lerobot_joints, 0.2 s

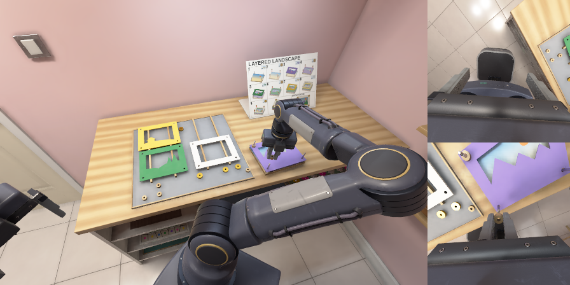R joints -14 -47 -76 104 -57 74 17, -8 -582 112, 0 0 -100, -95 -31 0, 16. L joints -47 25 -5 86 -13 83 45, 376 -12 292, 0 0 -100, 0 -100 0, 110. Torso joints 479. Base. Head -64 48. Camera 4 -73 691, 29 -61 -74, -90 -43 0
{"right_j1.pos": -14.3, "right_j2.pos": -47.4, "right_j3.pos": -76.3, "right_j4.pos": 104.1, "right_j5.pos": -57.2, "right_j6.pos": 73.9, "right_j7.pos": 17.2, "right_grip.pos": 15, "left_j1.pos": -46.8, "left_j2.pos": 25.0, "left_j3.pos": -5.0, "left_j4.pos": 86.0, "left_j5.pos": -12.7, "left_j6.pos": 83.0, "left_j7.pos": 45.1, "left_grip.pos": 100, "t1.pos": 479.0, "forward.pos": 0.0, "left.pos": 0.0, "turn_left.pos": 0.0, "pan.pos": -64.5, "tilt.pos": 47.7}

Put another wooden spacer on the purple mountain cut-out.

{"right_j1.pos": -14.6, "right_j2.pos": -47.9, "right_j3.pos": -77.5, "right_j4.pos": 105.1, "right_j5.pos": -58.1, "right_j6.pos": 72.4, "right_j7.pos": 18.0, "right_grip.pos": 0, "left_j1.pos": -46.8, "left_j2.pos": 25.1, "left_j3.pos": -5.0, "left_j4.pos": 85.9, "left_j5.pos": -12.7, "left_j6.pos": 83.0, "left_j7.pos": 45.2, "left_grip.pos": 100, "t1.pos": 479.0, "forward.pos": 0.0, "left.pos": 0.0, "turn_left.pos": 0.0, "pan.pos": -64.3, "tilt.pos": 47.8}
